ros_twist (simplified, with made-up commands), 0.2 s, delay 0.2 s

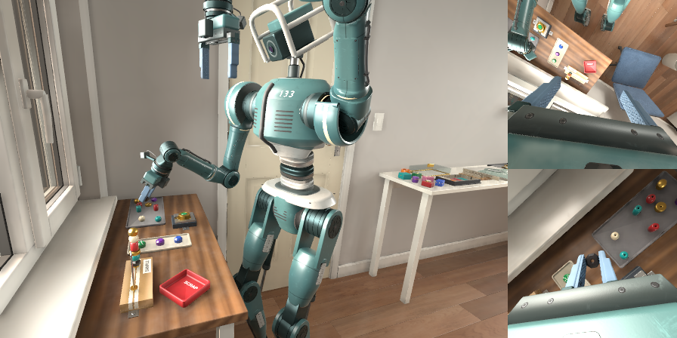R 417 -346 904, 33 -39 -86, -77 -64 -1, 24. L 351 36 1335, 0 0 -100, 0 100 0, 110. Base. Camera 751 637 1287, -64 -72 -26, -75 65 4

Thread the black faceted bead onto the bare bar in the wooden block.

right_twist: {linear: {x: 0.076, y: 0.222, z: 0.035}, angular: {x: 0.04, y: -0.01, z: 0.29}}
right_gripper: {position: 0.000}
left_twist: {linear: {x: 0.000, y: 0.000, z: 0.000}, angular: {x: 0.00, y: 0.00, z: 0.00}}
left_gripper: {position: 0.110}
cmd_vel: {linear: {x: 0.000, y: 0.000}, angular: {z: 0.00}}
